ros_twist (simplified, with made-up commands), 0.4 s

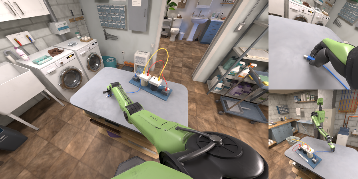R 715 -8 16, 2 17 -99, 100 8 3, 12, tips 15 33 125, 24 60 126, 7 61 125, -10 40 66. Base. Head -21 47. Camera 124 -28 678, 63 -24 -73, -36 -93 0

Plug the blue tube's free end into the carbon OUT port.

twist: {linear: {x: 0.002, y: 0.003, z: 0.015}, angular: {x: 0.00, y: 0.00, z: 0.00}}
gripper: {position: 0.000}
thumb: {thumb_x: 0.005, thumb_y: 0.042, thumb_z: -0.021}
index: {index_x: -0.003, index_y: -0.025, index_z: -0.011}
middle: {middle_x: 0.000, middle_y: -0.022, middle_z: -0.011}
ring: {ring_x: -0.001, ring_y: 0.000, ring_z: -0.013}
cmd_vel: {linear: {x: 0.000, y: 0.000}, angular: {z: 0.000}}
head: {pan: 0.00, tilt: 0.00}
